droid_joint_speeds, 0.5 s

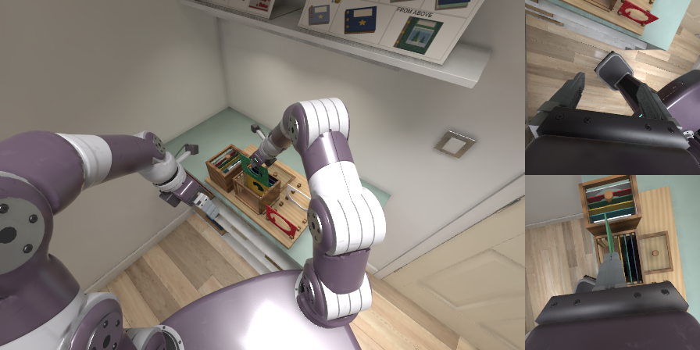R joints 7 22 31 88 57 21 92, 563 -182 1093, 45 25 -85, 50 -87 1, 1. L joints -17 11 -3 122 20 50 131, 356 36 1211, -3 -27 -96, -80 -58 19, 94. Torso joints 839. Base. Camera 15 -26 1710, 60 -21 -77, -33 -95 0

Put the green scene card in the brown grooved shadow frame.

[0.02, -0.02, 0.22, -0.13, 0.28, -0.01, -0.29, 1.00, 0.00, 0.00, 0.00, 0.00, 0.00, 0.00, 0.00, 0.00, 0.000, 0.000, 0.000, 0.000]
